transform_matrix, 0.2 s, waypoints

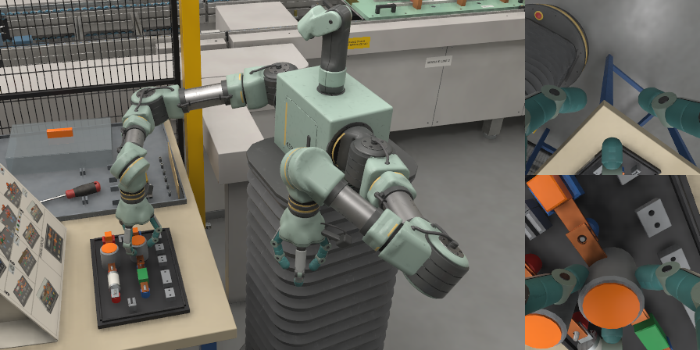R 507 -105 930, 0 0 -100, -33 94 0, 41, tips 0 -29 146, 24 14 146, -25 14 146. L 301 371 1159, 0 0 -100, 50 87 0, 47, tips 0 32 146, 27 -16 146, -27 -16 147. Base. Camera 805 1203 2027, -37 -74 -56, -90 43 3
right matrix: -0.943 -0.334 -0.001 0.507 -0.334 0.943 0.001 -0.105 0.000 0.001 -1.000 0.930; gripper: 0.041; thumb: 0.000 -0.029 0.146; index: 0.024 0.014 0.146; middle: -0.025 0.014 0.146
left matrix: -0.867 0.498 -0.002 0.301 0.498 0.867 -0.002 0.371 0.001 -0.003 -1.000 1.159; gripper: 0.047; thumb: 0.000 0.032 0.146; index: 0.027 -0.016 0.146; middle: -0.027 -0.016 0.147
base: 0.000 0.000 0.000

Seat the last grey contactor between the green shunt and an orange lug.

right matrix: -0.943 -0.334 0.001 0.508 -0.334 0.943 0.001 -0.105 -0.001 0.001 -1.000 0.924; gripper: 0.026; thumb: 0.000 -0.007 0.136; index: -0.001 -0.003 0.131; middle: 0.000 -0.004 0.131
left matrix: -0.867 0.498 -0.002 0.300 0.498 0.867 -0.002 0.371 0.001 -0.002 -1.000 1.159; index: 0.028 -0.016 0.147
